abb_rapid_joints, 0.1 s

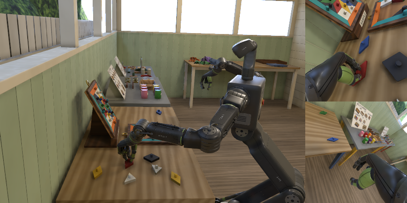R joints 114 98 -87 133 76 -90 53, 348 -407 226, 1 1 -100, 93 -36 0, 31, tips 15 24 124, 24 70 125, 6 70 125, -10 40 66, -22 39 59. L joints 12 73 -10 85 88 -57 -25, 465 503 29, -1 -1 -100, -95 32 0, 9, tips 15 -32 125, 24 -54 126, 7 -57 125, -10 -41 66, -22 -39 60. Torso joints 358. Base. Camera -149 1552 666, 41 -87 -27, -90 -44 3
T_ROB_R: MoveAbsJ [114.1,97.7,-87.2,132.6,75.5,-89.9,53.0], vmax, fine, tool0;
T_ROB_R: g_MoveTo 31.2;
T_ROB_R: Set_thumb [14.7,23.7,124.0];
T_ROB_R: Set_index [23.8,69.6,125.2];
T_ROB_R: Set_middle [6.0,70.1,125.0];
T_ROB_R: Set_ring [-10.1,40.1,66.1];
T_ROB_R: Set_little [-21.7,39.0,59.2];
T_ROB_L: MoveAbsJ [12.3,72.6,-9.9,84.7,87.7,-57.3,-24.8], vmax, fine, tool0;
T_ROB_L: g_MoveTo 8.7;
T_ROB_L: Set_thumb [14.8,-31.9,124.6];
T_ROB_L: Set_index [24.3,-54.0,125.8];
T_ROB_L: Set_middle [6.6,-57.1,125.1];
T_ROB_L: Set_ring [-9.6,-40.6,65.6];
T_ROB_L: Set_little [-21.7,-38.7,59.6];
Set_torso [357.8];
Set_base [0.0,0.0,0.0];

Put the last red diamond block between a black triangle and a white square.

T_ROB_R: g_MoveTo 31.3;
T_ROB_R: Set_thumb [14.8,23.5,124.0];
T_ROB_R: Set_middle [6.8,70.1,125.0];
T_ROB_R: Set_ring [-10.2,40.1,66.1];
T_ROB_R: Set_little [-21.4,39.0,59.3];
T_ROB_L: g_MoveTo 0.0;
T_ROB_L: Set_thumb [15.8,-40.9,122.6];
T_ROB_L: Set_index [23.5,-53.5,124.7];
T_ROB_L: Set_middle [6.6,-54.2,124.0];
T_ROB_L: Set_ring [-9.6,-40.6,62.6];
T_ROB_L: Set_little [-20.7,-38.7,56.6];
